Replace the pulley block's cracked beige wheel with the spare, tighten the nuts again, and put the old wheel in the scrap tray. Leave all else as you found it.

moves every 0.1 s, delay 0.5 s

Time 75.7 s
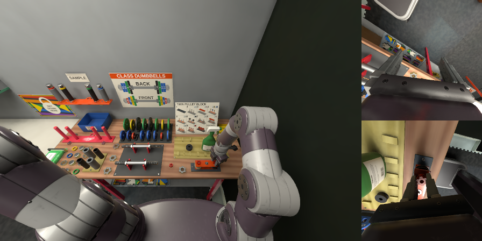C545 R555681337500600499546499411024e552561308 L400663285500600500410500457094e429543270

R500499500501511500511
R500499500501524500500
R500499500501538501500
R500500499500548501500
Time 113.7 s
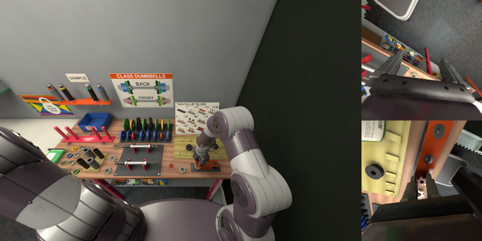C545 R530681337501600500557500418025e536562308 L400664285500600500410500457094e429544270

hold
hold
hold
R499493501500505500500
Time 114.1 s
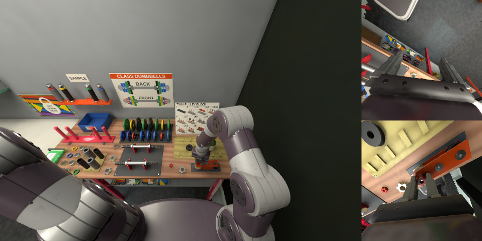C545 R530681337500600500593500463025e537561308 L400664285501600500410500457094e429544270

R497487505500511500500
R490490513500516500500
R481497522500518500500
R474502531500519500500
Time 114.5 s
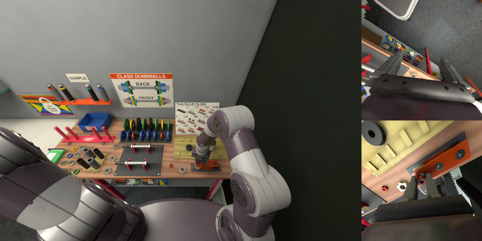C545 R530680337500600500593500463025e537561308 L400664285501600500410500457094e429544270

R470505536500519500500
R469508538501518501500
R469511537501518501500
R469513537501519501500
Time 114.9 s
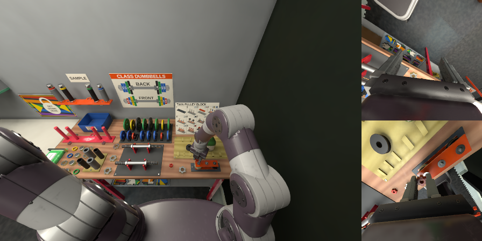C545 R527676342500600500584500446025e536560307 L400664285500600500410500457094e429544270

R469514537501519501500
R472519534501519501500
R476524528501519501500
R485526518502519501500
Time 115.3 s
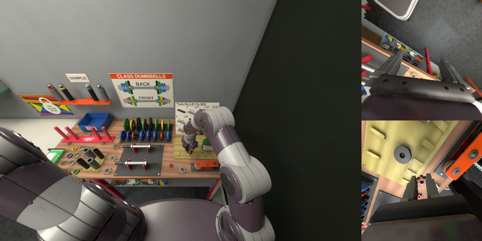C545 R514679358501600499566499425025e529568315 L400664285500600500410500457094e429544270

R494525508502518500500
R499518502501512500500
R500511500500506501500
hold
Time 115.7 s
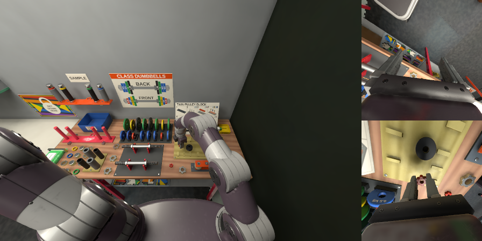C545 R500687373501600499541499409025e521584324 L400664285500600500410500457094e429544270

R501503499
hold
hold
R501503499501500500513
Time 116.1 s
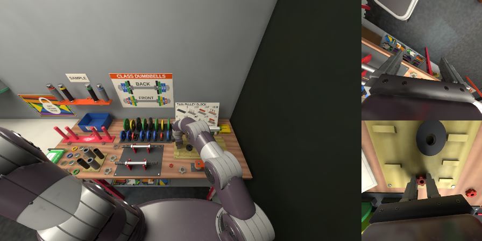C545 R497696377500600500520500402025e518596327 L400664285500600500410500457094e429544270

hold
hold
hold
R501497499500500500521
R501490499
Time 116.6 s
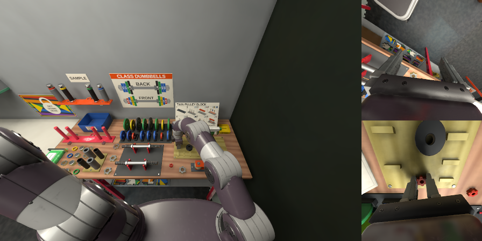C545 R497696378500600500518500402024e518596328 L400664285501600500410501457094e429544270

R504480496
R511471490500502500500
R520471483500503500500
R529478476500504500500
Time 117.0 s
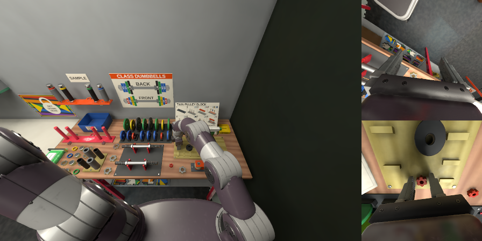C545 R497697378500600500518500402038e518596328 L400664285501600500410500457094e429544270

R535484470500504500500
R537487468499503500500
R538488467499503500500
R538490467499504500500
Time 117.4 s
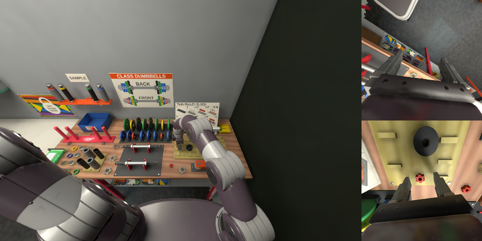C545 R499689375500600500517500401059e520589325 L400664285501600500410500457094e429544270

R539492466499504499500
R540494466500503499500
R538497467500503499500
R535499469499503500500
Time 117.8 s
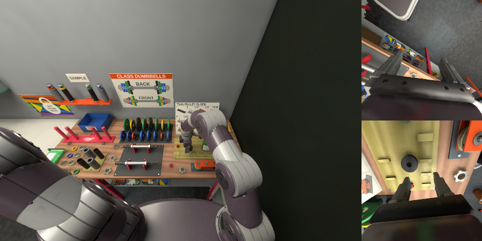C545 R513682364500600501512501401059e528573319 L400664285501600500410501457094e429544270

R529504475499503500500
R521513482499504499500
R513517490
R506516495
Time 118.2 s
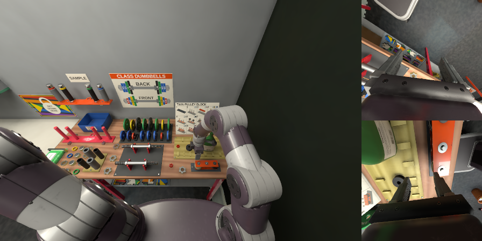C545 R529678349500600501506501400059e537563311 L400664285501600500410501457094e429544270

R502510498
hold
hold
R500499500
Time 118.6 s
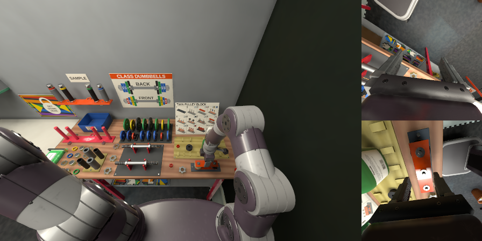C545 R541681339500600500501500400059e544561309 L400664285501600500410501457094e429544270

hold
hold
R501499500500501500460
R501499499500501500460
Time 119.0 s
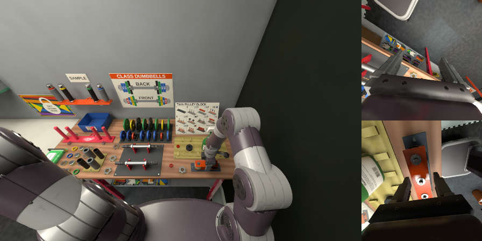C545 R543686337500600500500500400059e544565311 L400664285501600500410500457094e429544270

R500500499501500500460
R500500499501500500490
R500499499500500500490
R501496499500500500490
R501493500
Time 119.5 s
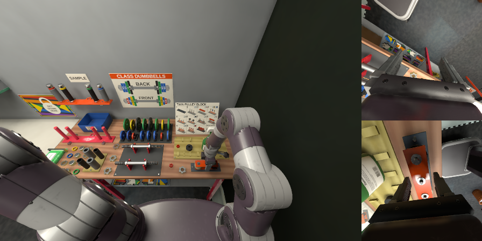C545 R543686337500600500500500400047e544565311 L400664285500600500410500457094e429544270

R500489500
R500487499
R499485500
R497484502
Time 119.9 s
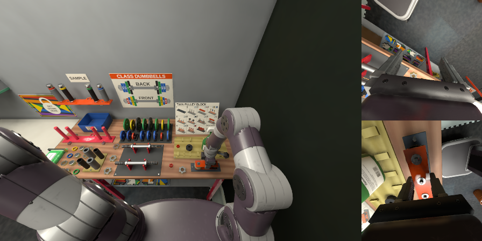C545 R543686337500600500499500400042e544564311 L400664285500600500410500457094e429544270

R491487505
R484493508
R476497512
R469499517
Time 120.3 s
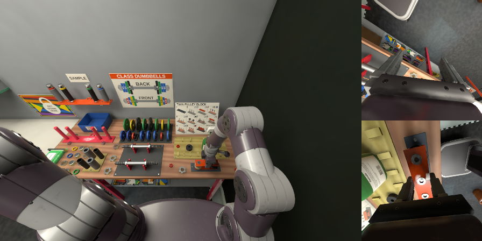C545 R543682337500600500499500400042e544562309 L400664285500600500410500457094e429544270

R462500521
R458501522
R457505523500500501500
R458510523
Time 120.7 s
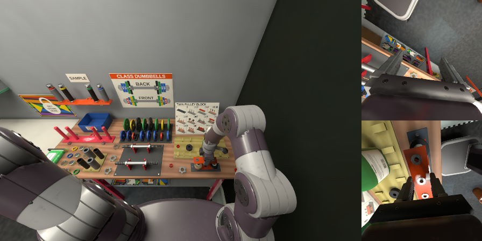C545 R539677340501600500499500400042e542559307 L400664285500600500410500457094e429544270

R464514520
R470518516
R478523511
R485525508
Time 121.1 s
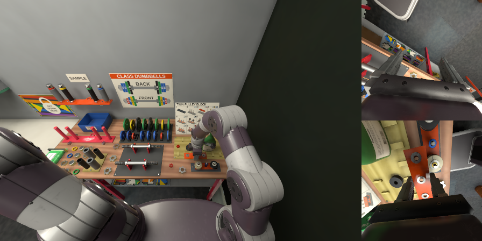C545 R523678348501600500499500400042e533564311 L400664285500600500410500457094e429544270

R492522504
R498516501
R501510500
R501506499
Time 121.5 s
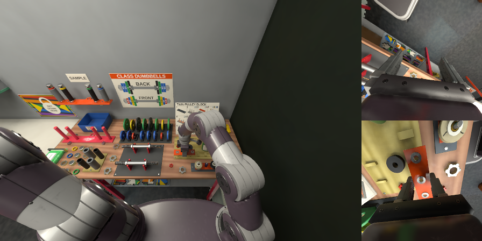C545 R507685358501600499499499400042e523574317 L400664285500600500410500457094e429544270

R501503499
hold
hold
R501504498500500500513
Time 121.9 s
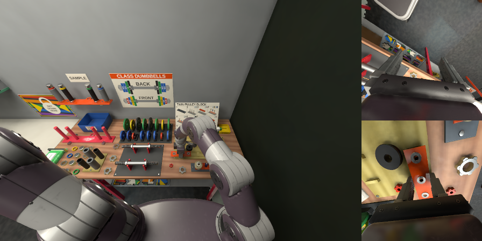C545 R502695360501600500499500400042e519583321 L400664285500600500410500457094e429544270

hold
R501503499
hold
R501495500
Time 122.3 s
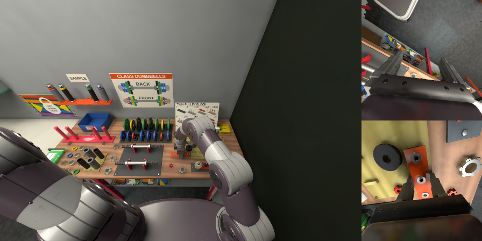C545 R502696361500600500499500400042e519584322 L400664285501600500410501457094e429544270

R501488499
R505477496500500500510
R512466490
R522464482
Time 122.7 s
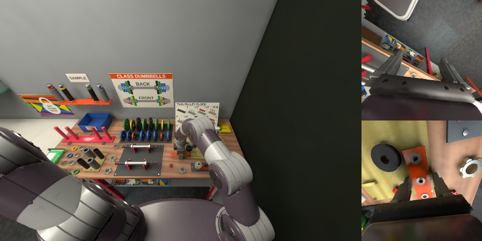C545 R502697360501600500499500400055e519585322 L400664285501600500410500457094e429544270

R531471475500500500500
R537480471
R541489468
R539498469
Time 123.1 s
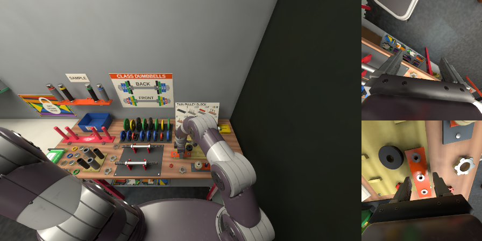C545 R503689359500600500500500400065e520581320 L400664285501600500410500457094e429544270

R535506472
R526514479
R514523489
R506525495
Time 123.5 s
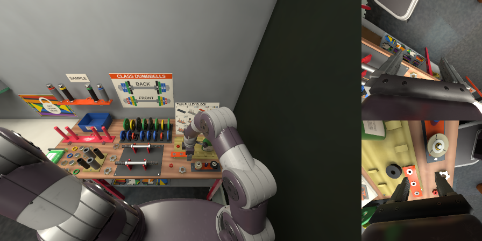C545 R517679348500600501500501400065e528566312 L400664285501600500410501457094e429544270

R502520498
R501511499
hold
hold
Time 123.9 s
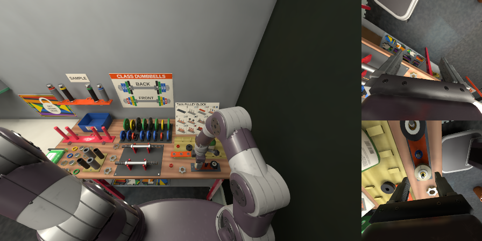C545 R529683338500600500500500400065e536562309 L400664285501600500410501457094e429544270

hold
hold
hold
R501499499500500500460
